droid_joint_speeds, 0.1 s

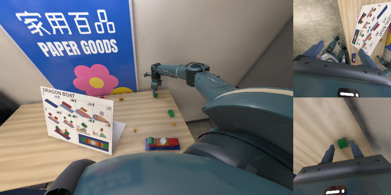R joints 74 41 -94 44 -88 71 -39, 569 -429 50, -1 -1 -100, 67 -74 0, 50. L joints 152 50 -113 97 131 -112 87, 355 268 522, 0 1 -100, 65 -76 -1, 110. Torso joints 449. Base. Head -33 45. Camera 98 -44 580, 60 -39 -70, -54 -84 0

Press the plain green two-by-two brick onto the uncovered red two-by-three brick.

[-0.12, -0.12, 0.02, -0.21, 0.02, -0.10, -0.42, 0.57, 0.00, 0.00, 0.00, 0.00, 0.00, 0.00, 0.00, 0.00, 0.000, 0.000, 0.000, 0.00, 0.00, 0.00]
